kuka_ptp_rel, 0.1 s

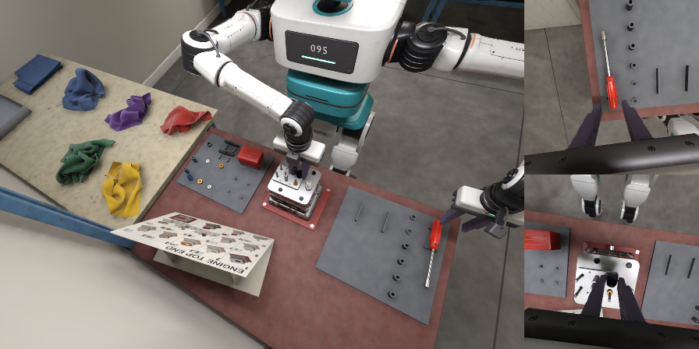R joints 108 3 -105 90 -71 77 83, 401 53 186, 0 0 -100, 0 100 0, 25. L joints 76 94 -84 107 89 -83 -165, 342 507 122, 0 0 -100, 5 -100 0, 44. Torso joints 379. Base. Camera 724 209 866, -35 -34 -88, -47 87 -15

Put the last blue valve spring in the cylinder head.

R: PTP_REL {A1 0.64, A2 0.14, A3 0.64, A4 -0.16, A5 0.63, A6 0.78, A7 -0.20}
